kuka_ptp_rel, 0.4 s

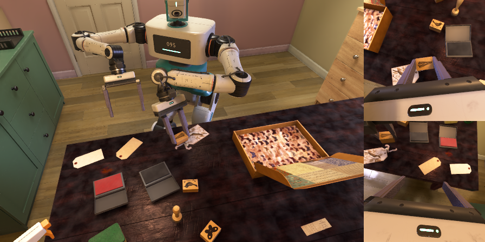R joints 94 42 -84 117 -104 68 38, 495 -53 102, 43 38 -82, 66 -75 -1, 128. L joints 89 30 -82 100 64 -115 122, 520 219 74, 27 43 -86, 86 -51 1, 55. Torso joints 197. Camera 1054 491 732, -65 -32 -69, -42 91 -2

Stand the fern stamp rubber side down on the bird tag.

R: PTP_REL {A1 0.38, A2 0.00, A3 -0.29, A4 -0.11, A5 0.27, A6 -0.17, A7 -0.03}
L: PTP_REL {A1 7.17, A2 5.63, A3 -10.47, A4 14.36, A5 12.82, A6 1.83, A7 21.35}
L: GRIP(45.0)
SET_torso({t1 -1.0})
